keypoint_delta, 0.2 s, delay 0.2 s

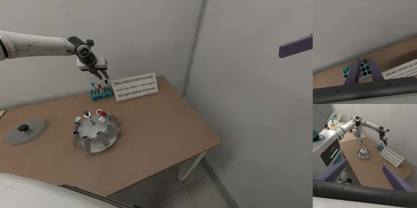R 249 59 162, -86 48 19, 26 8 96, 128. L -341 339 612, -9 83 55, 99 1 16, 30. Base. Camera 474, 0 69 73, 100 0 0

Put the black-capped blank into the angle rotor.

R500500500 L501503500499499502499499501 B500500500
